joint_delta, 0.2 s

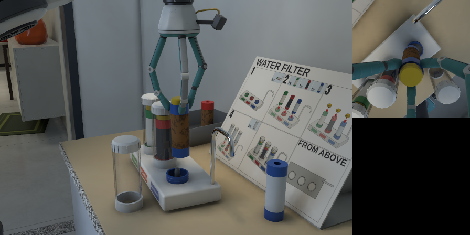R joints 139 67 -112 116 112 -99 -152, 500 -360 204, 0 0 -100, -94 -33 0, 33, tips 0 -23 198, 19 11 199, -20 12 199. Torso joints 264. Base. Camera 235 -1075 409, 32 90 -29, 94 -34 -1

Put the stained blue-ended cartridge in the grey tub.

R490416508421524511567486t500512497i484490494m517490494 B500500500
